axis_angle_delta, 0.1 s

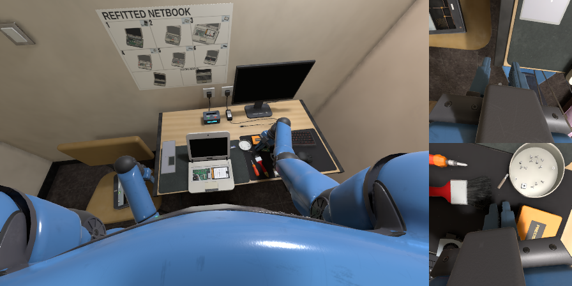R 516 -325 771, -18 45 -87, 89 45 5, 9. L 330 325 855, 0 1 -100, -1 -100 -1, 34. Base. Head -5 60. Camera 96 -5 1614, 49 -4 -87, -8 -100 0

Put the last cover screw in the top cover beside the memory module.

right position: 0.0 -0.1 0.0; rotation: 0.00 0.01 -1.00 5.8; gripper: 0.9
base: 0.0 0.0 0.0
